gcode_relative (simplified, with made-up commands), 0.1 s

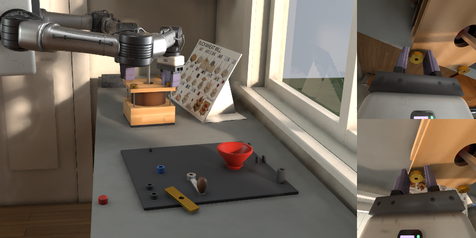R 565 -175 164, 0 0 -100, -46 89 0, 36. L 439 -26 164, 0 0 -100, 11 -99 0, 36. Base. Camera -18 -1810 563, 34 89 -30, 94 -35 2

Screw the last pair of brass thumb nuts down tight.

T1 G91 G1 X0.0 Y0.0 Z0.0 A0.0 B0.0 C0.0 S0.0
T2 G91 G1 X0.0 Y0.0 Z0.0 A0.0 B0.0 C0.0 S0.0
